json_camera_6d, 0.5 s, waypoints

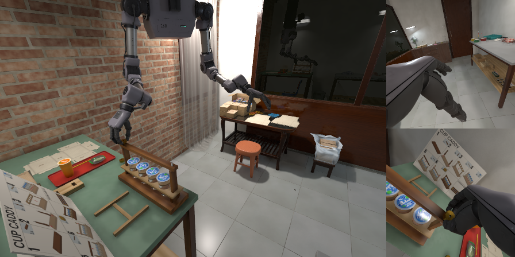R -324 55 819, 2 91 42, -53 37 -77, 22, tips 15 29 124, 22 65 125, 5 66 125, -12 43 56, -28 40 51. L 388 -119 1051, 3 99 -10, -88 8 47, 96, tips 15 12 123, 26 -105 124, 5 -106 125, -16 -106 122, -40 -102 103. Base. Camera 1380, -3 -91 -40
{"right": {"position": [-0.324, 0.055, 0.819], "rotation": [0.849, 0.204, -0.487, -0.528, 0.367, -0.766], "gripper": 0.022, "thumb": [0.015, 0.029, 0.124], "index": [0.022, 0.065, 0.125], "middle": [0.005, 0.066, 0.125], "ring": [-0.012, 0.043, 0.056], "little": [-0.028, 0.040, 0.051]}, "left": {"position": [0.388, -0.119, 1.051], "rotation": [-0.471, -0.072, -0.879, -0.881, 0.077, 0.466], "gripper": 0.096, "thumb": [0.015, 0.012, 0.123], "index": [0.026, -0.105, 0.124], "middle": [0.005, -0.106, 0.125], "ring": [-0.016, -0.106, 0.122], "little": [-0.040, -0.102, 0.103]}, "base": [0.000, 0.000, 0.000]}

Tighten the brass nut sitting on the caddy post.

{"right": {"position": [-0.327, 0.056, 0.817], "rotation": [-0.068, 0.415, -0.907, -0.998, -0.019, 0.066], "gripper": 0.007, "thumb": [0.018, 0.047, 0.118], "index": [0.021, 0.057, 0.123], "middle": [0.005, 0.055, 0.122], "ring": [-0.012, 0.043, 0.056], "little": [-0.027, 0.040, 0.051]}, "left": {"position": [0.388, -0.119, 1.051], "rotation": [-0.471, -0.073, -0.879, -0.882, 0.076, 0.466], "gripper": 0.096, "thumb": [0.015, 0.012, 0.123], "index": [0.026, -0.105, 0.124], "middle": [0.005, -0.106, 0.125], "ring": [-0.016, -0.106, 0.122], "little": [-0.040, -0.102, 0.103]}, "base": [0.000, 0.000, 0.000]}
